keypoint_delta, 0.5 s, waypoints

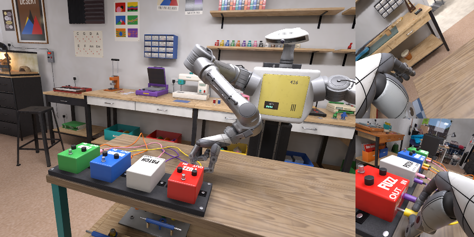R 92 341 607, -28 91 -31, -94 -19 30, 0, tips 18 40 123, 19 62 124, 7 48 67, -11 47 59. L 770 95 508, 0 100 0, 32 0 95, 104, tips 9 10 133, 25 -112 135, 6 -113 135, -11 -113 131. Base. Camera 382, 1 26 96, 100 -5 0

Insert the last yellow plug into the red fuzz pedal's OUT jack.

R496500487503500498495498501t505532482i506472481m500500501r500500501 L500500500500500499500501499 B500500500
